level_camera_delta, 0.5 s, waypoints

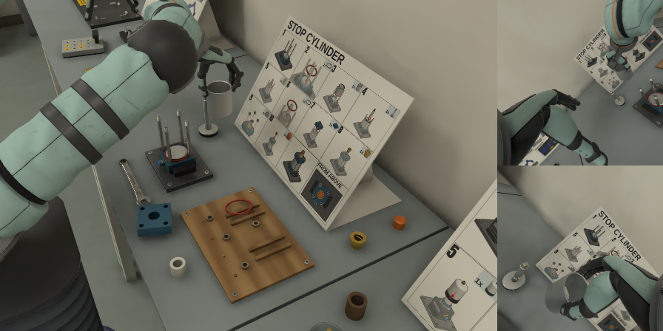R -66 508 877, 0 100 0, 88 0 47, 49, tips 13 8 104, 20 70 105, 5 70 105. L -291 374 964, 0 100 0, -88 0 -47, 81, tips 13 10 103, 18 -89 104, 3 -90 105. Camera 687, 0 64 77, 100 0 0

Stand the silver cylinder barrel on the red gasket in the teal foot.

R419463461500500500486t501517498i499490499m500492498 L500500500500500500500
